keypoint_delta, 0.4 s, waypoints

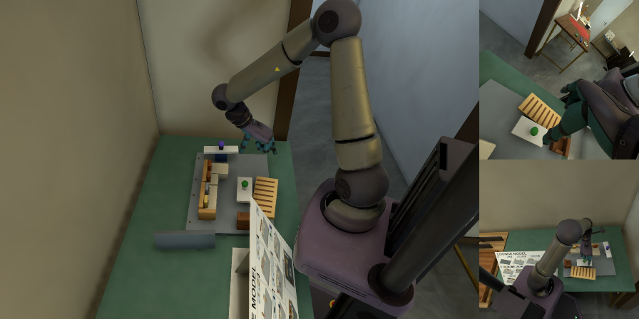R 91 666 764, 0 100 -1, 100 0 -2, 68, tips 15 -11 123, 16 103 125, 6 42 77, -10 40 66, -22 39 60. Base. Camera 889, 3 68 73, 100 -4 0

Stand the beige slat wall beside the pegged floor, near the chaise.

R505510510495501494504501492t500498500i499502499m500501498r500500500l500500500 B500500500
